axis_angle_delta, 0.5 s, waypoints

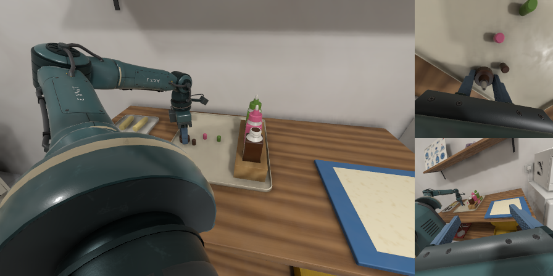R 337 -280 266, 36 93 -7, 93 -37 -7, 110. L 272 629 19, 0 0 -100, -24 -97 0, 39. Base. Head 61 34. Camera 72 78 404, 40 73 -56, 88 -48 0

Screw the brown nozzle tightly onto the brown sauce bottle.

right position: 0.0 0.0 0.0
left position: 1.7 -3.4 7.0; rotation: 0.00 0.00 1.00 19.0; gripper: 3.5
base: 0.0 0.0 0.0
